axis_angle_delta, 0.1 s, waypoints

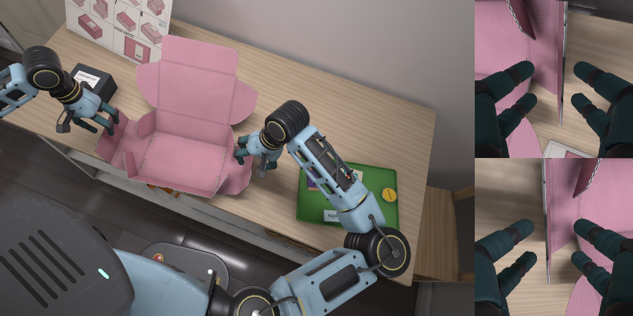R 428 -182 145, -1 21 -98, 0 98 21, 36, tips 19 -26 131, 19 26 131, -19 26 131, -19 -26 131. L 426 230 144, 0 -21 -98, 0 98 -21, 35, tips 18 26 131, 19 -26 131, -19 -26 131, -19 26 131. Base. Camera 123 -167 862, 38 3 -92, 22 -97 6

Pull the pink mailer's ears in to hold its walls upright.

right position: -0.1 2.7 1.3; rotation: -1.00 0.00 0.02 5.1; gripper: 3.6; thumb: 0.0 0.0 0.0; index: 0.0 0.0 0.0; middle: 0.0 0.0 0.0; ring: 0.0 0.0 0.0
left position: 0.1 -2.6 1.3; rotation: 1.00 0.03 -0.01 5.1; gripper: 3.5; thumb: 0.0 0.0 0.0; index: 0.0 -0.2 0.0; middle: 0.0 0.0 0.0; ring: 0.0 0.0 0.0
base: 0.0 0.0 0.0
